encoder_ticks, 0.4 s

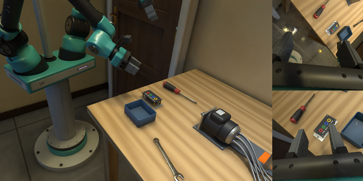R joints -27 39 112 19 -25 147, 662 28 155, 77 42 -47, 48 -88 0, 45. L joints -13 6 121 -50 28 -104, 572 260 324, 59 -4 -80, 39 -86 33, 94. Camera 1091 -557 521, -48 68 -56, 78 62 7
1741,2489,3318,2269,1761,3715,45,1902,2113,3422,1477,2371,861,94

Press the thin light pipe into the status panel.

done
